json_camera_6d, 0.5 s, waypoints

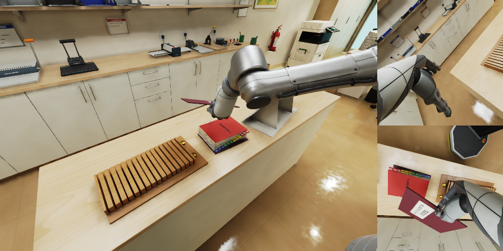R 99 -79 598, -24 -22 95, -11 97 20, 0, tips 18 44 133, 18 57 135, 7 48 68, -11 46 60. L -574 66 252, 0 79 62, 25 60 -76, 104, tips 9 10 133, 25 -112 135, 6 -113 135, -11 -113 131. Base. Head -14 38. Camera 586, 0 -79 -62
{"right": {"position": [0.099, -0.079, 0.598], "rotation": [0.964, 0.058, 0.260, -0.111, 0.974, 0.197], "gripper": 0.000, "thumb": [0.018, 0.044, 0.133], "index": [0.018, 0.057, 0.135], "middle": [0.007, 0.048, 0.068], "ring": [-0.011, 0.046, 0.060]}, "left": {"position": [-0.574, 0.066, 0.252], "rotation": [0.969, -0.154, 0.191, 0.246, 0.596, -0.765], "gripper": 0.104, "thumb": [0.009, 0.010, 0.133], "index": [0.025, -0.112, 0.135], "middle": [0.006, -0.113, 0.135], "ring": [-0.011, -0.113, 0.131]}, "base": [0.000, 0.000, 0.000], "head": [-0.243, 0.662]}

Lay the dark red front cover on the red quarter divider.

{"right": {"position": [0.204, -0.034, 0.689], "rotation": [0.898, -0.244, 0.367, 0.034, 0.869, 0.494], "gripper": 0.000, "thumb": [0.023, 0.082, 0.111], "index": [0.027, 0.017, 0.109], "middle": [0.007, 0.048, 0.068], "ring": [-0.011, 0.046, 0.061]}, "left": {"position": [-0.574, 0.066, 0.252], "rotation": [0.969, -0.152, 0.193, 0.246, 0.595, -0.765], "gripper": 0.104, "thumb": [0.009, 0.010, 0.133], "index": [0.025, -0.112, 0.135], "middle": [0.007, -0.113, 0.135], "ring": [-0.011, -0.113, 0.131]}, "base": [0.000, 0.000, 0.000], "head": [-0.244, 0.662]}
